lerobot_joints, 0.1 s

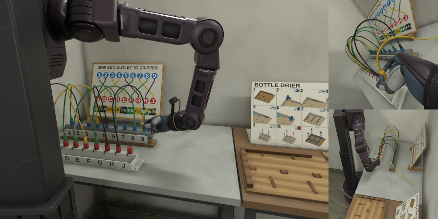R joints 62 85 -139 96 29 58 97, 218 -271 152, -19 95 -25, 97 14 -18, 3, tips 15 28 90, 15 49 91, 6 38 52, -8 36 47, -18 35 43. Torso joints 790. Base. Camera -514 -352 420, 96 -1 -27, -1 -100 -1
{"j1.pos": 61.6, "j2.pos": 85.0, "j3.pos": -139.4, "j4.pos": 96.2, "j5.pos": 29.3, "j6.pos": 58.4, "j7.pos": 96.6, "grip.pos": 3, "thumb_x.pos": 15.2, "thumb_y.pos": 27.8, "thumb_z.pos": 90.4, "index_x.pos": 15.3, "index_y.pos": 48.6, "index_z.pos": 91.1, "middle_x.pos": 5.5, "middle_y.pos": 37.7, "middle_z.pos": 52.1, "ring_x.pos": -8.3, "ring_y.pos": 36.0, "ring_z.pos": 47.1, "little_x.pos": -18.0, "little_y.pos": 34.7, "little_z.pos": 42.8, "t1.pos": 790.5, "forward.pos": 0.0, "left.pos": 0.0, "turn_left.pos": 0.0}

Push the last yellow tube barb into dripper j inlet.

{"j1.pos": 54.8, "j2.pos": 79.5, "j3.pos": -131.6, "j4.pos": 92.3, "j5.pos": 25.5, "j6.pos": 61.4, "j7.pos": 94.9, "grip.pos": 0, "thumb_x.pos": 15.2, "thumb_y.pos": 32.8, "thumb_z.pos": 88.8, "index_x.pos": 16.3, "index_y.pos": 43.5, "index_z.pos": 88.2, "middle_x.pos": 5.5, "middle_y.pos": 37.7, "middle_z.pos": 52.0, "ring_x.pos": -8.4, "ring_y.pos": 36.0, "ring_z.pos": 47.1, "little_x.pos": -17.5, "little_y.pos": 33.9, "little_z.pos": 43.3, "t1.pos": 791.5, "forward.pos": 0.0, "left.pos": 0.0, "turn_left.pos": 0.0}
